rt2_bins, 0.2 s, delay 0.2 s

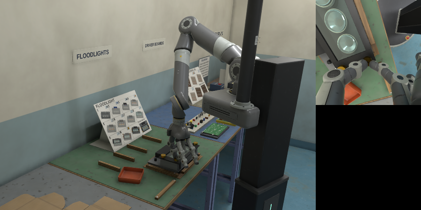R 280 177 114, 0 -1 -100, -100 1 0, 2, tips 0 -14 175, 30 111 167, 0 12 178, -30 107 171. Base. Camera -789 1114 830, 76 -57 -31, -59 -81 4

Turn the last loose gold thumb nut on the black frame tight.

0 127 128 128 129 129 130 224 128 129 128 128 128 128 128 128 129 128 132 125 128 128 128
